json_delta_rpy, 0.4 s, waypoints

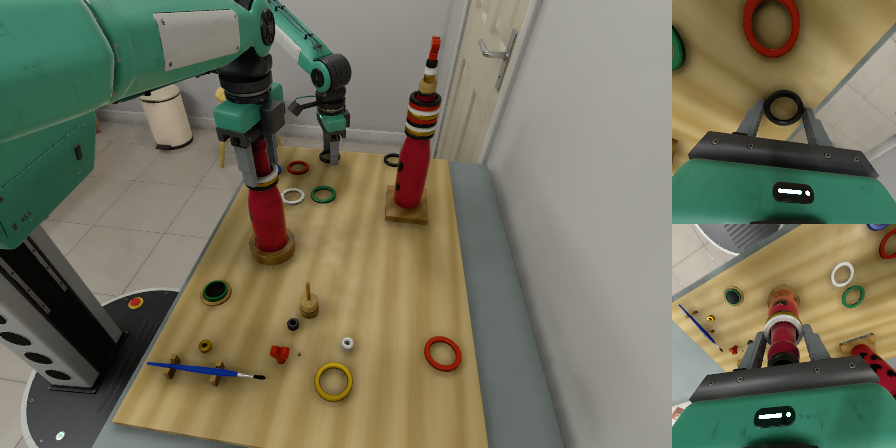R 503 13 206, 1 0 -100, 31 95 0, 55. L 585 351 24, 0 0 -100, -34 94 0, 58. Base. Camera 659 -464 542, -5 73 -69, 100 8 1

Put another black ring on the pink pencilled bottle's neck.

{"right": {"position": {"x": 0.1, "y": 0.1, "z": 0.2}, "grip": 0.64}, "left": {"position": {"x": -0.5, "y": -0.9, "z": -1.3}, "rotation": {"roll": -0.1, "pitch": 0.1, "yaw": 0.0}, "grip": 0.40}, "base": {"forward": 0.1, "left": 0.0, "turn_left": 0.0}}
